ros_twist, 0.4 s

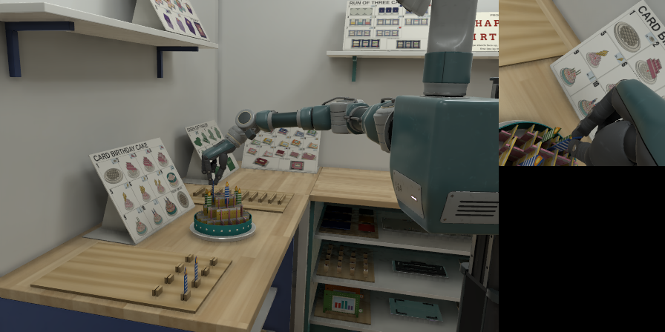R 496 -603 172, 8 1 -100, 96 26 8, 0, tips 15 39 124, 16 53 126, 6 44 69, -10 41 61, -21 40 55. Base. Camera 395 751 504, -1 -98 -20, -100 1 2

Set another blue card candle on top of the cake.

twist: {linear: {x: 0.001, y: 0.001, z: -0.002}, angular: {x: 0.00, y: 0.00, z: 0.00}}
gripper: {position: 0.005}
thumb: {thumb_x: -0.001, thumb_y: -0.017, thumb_z: -0.001}
index: {index_x: -0.004, index_y: 0.030, index_z: 0.000}
middle: {middle_x: 0.000, middle_y: 0.000, middle_z: 0.004}
ring: {ring_x: 0.000, ring_y: -0.001, ring_z: 0.004}
little: {little_x: -0.001, little_y: 0.000, little_z: 0.005}
cmd_vel: {linear: {x: 0.000, y: 0.000}, angular: {z: 0.000}}
